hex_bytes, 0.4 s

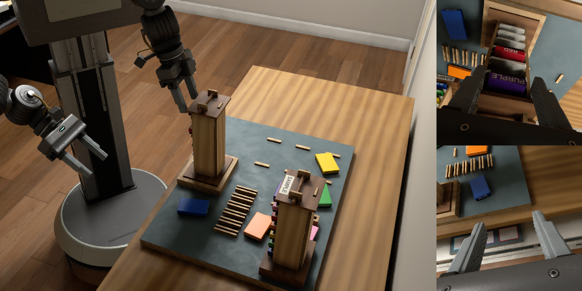R -296 747 826, 74 61 -30, -38 0 -93, 56. L -76 679 989, 28 95 -11, 37 0 93, 56. Base. Camera 1756, 0 64 77, 100 0 0

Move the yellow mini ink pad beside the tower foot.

8008008008008008007D75B79916258698B64237D7800800800
